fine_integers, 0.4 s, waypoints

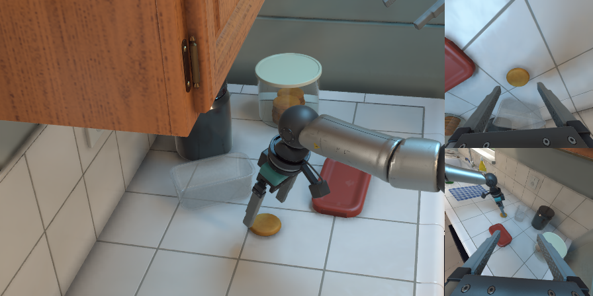R 383 7 1227, 52 67 -53, 84 -52 15, 80. L 510 364 968, 35 -11 -93, 26 96 -2, 80. Camera 31 1287 1813, 43 -71 -56, -87 -48 -6
38314,676,122709,-21195,-12926,-12786,8000,50968,36432,96766,3641,27478,-927,7980

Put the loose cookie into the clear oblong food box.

38305,676,122720,-21194,-12926,-12792,8000,51054,36384,95627,3642,27482,-919,7280
